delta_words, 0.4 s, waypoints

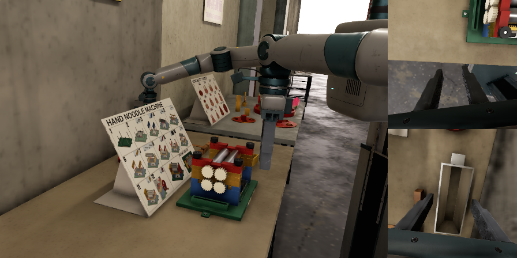R -187 432 1386, 1 100 0, -93 1 36, 80. L 185 270 711, 0 100 0, 17 0 99, 40. Base. Camera 483, 1 27 96, 100 -5 0

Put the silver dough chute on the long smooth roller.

R down 2 near 1 tipaway 0 L right 1 B500500500
